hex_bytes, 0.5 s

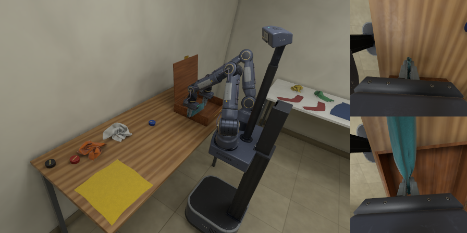R 338 860 1538, 1 100 0, -81 1 58, 8. L 199 861 1344, 0 100 -1, -81 0 59, 5. Base. Camera 1006, 6 55 83, 99 -11 0

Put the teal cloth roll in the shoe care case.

8048007FF800800800F33804800800800800800F98800787801
